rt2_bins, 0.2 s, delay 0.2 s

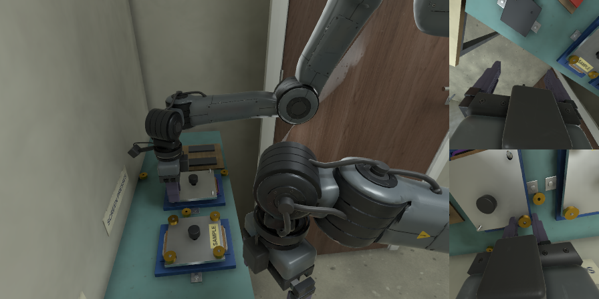R 435 -407 52, 0 0 -100, 38 93 0, 33. L 390 -42 129, 0 0 -100, 0 -100 0, 94. Base. Camera 557 123 517, -40 -75 -53, -88 47 -1

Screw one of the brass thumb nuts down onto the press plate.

0 128 128 128 128 128 128 255 128 128 128 128 128 128 0 128 128 128
